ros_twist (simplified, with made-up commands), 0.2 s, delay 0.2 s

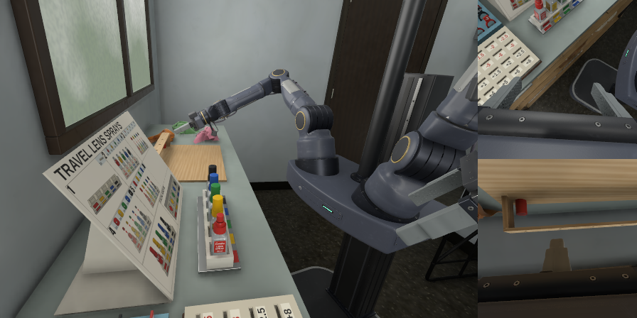R 514 -558 113, 89 -12 -45, 13 99 0, 0. L 336 351 235, 27 -52 -81, -89 -46 0, 110. Base. Camera 678 508 410, -38 -85 -37, -92 39 6

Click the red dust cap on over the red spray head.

right_twist: {linear: {x: -0.001, y: -0.040, z: -0.109}, angular: {x: 0.02, y: -0.02, z: -0.12}}
right_gripper: {position: 0.000}
left_twist: {linear: {x: 0.000, y: 0.000, z: 0.000}, angular: {x: 0.00, y: 0.00, z: 0.00}}
left_gripper: {position: 0.110}
cmd_vel: {linear: {x: 0.000, y: 0.000}, angular: {z: 0.00}}
